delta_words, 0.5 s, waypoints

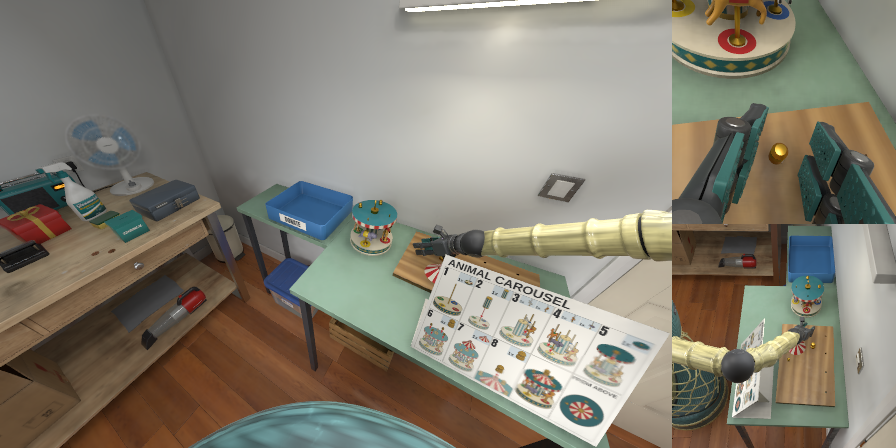R 355 642 663, -38 67 64, 86 0 51, 38. Camera 711, 0 62 78, 100 0 0

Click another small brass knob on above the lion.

R left 9 down 16 away 15 tipaway 0
